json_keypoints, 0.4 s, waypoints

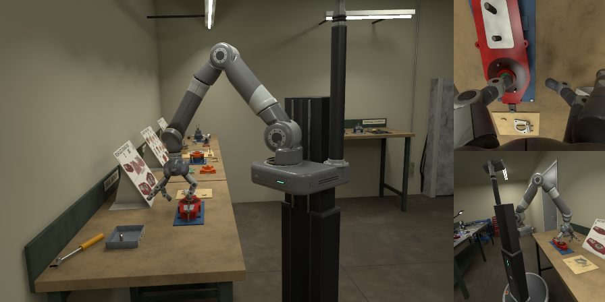R 308 -398 945, -3 2 -100, 78 -62 -3, 64, tips 0 -45 170, 30 124 157, 0 42 172, -30 122 159. Base. Camera 1044 966 1419, -59 -79 -17, -80 60 -3
{"arm": {"points": [310.9, -400.7, 1065.4, 274.9, -372.5, 946.8, 340.6, -424.4, 944.1], "thumb": [0.0, -44.8, 170.3], "index": [30.3, 124.5, 156.9], "middle": [0.0, 42.3, 171.9], "ring": [-30.3, 122.2, 159.3]}, "base": [0.0, 0.0, 0.000]}

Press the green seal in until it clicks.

{"arm": {"points": [308.1, -397.4, 1098.3, 275.2, -371.1, 978.3, 340.7, -423.6, 978.2], "thumb": [0.0, -44.9, 170.4], "index": [30.3, 124.1, 157.3], "middle": [0.0, 42.0, 171.8], "ring": [-30.3, 125.4, 156.1]}}
